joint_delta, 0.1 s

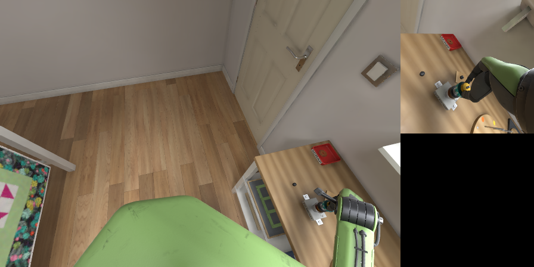R joints -7 27 112 -76 33, 430 -350 129, -7 -14 -99, 90 -44 0, 9, tips 12 29 124, 16 63 125, 6 44 66, -10 41 58. Torso joints 870. Base. Camera 109 34 789, 44 26 -86, 51 -86 0

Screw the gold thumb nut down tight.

R500502498501500491t510539481i507465481m500500498r500500499 B500500500
